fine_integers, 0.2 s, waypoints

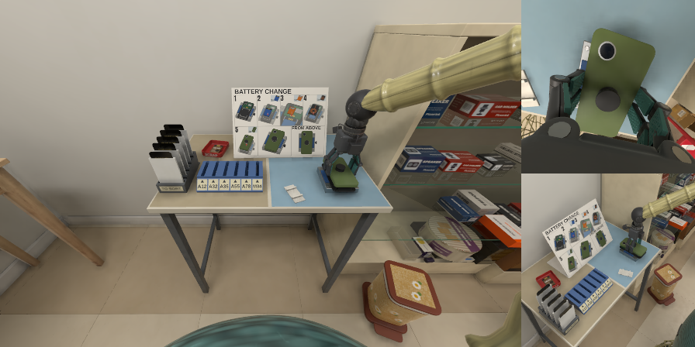R 626 -366 61, 1 0 -100, -12 -99 0, 79. Base. Camera 136 -11 467, 77 -10 -63, -12 -99 0
62558,-36588,6065,-31346,1898,-87,7934,0,0,0

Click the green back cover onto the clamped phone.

62566,-36517,6112,-31371,1847,-50,6549,-7,0,-5
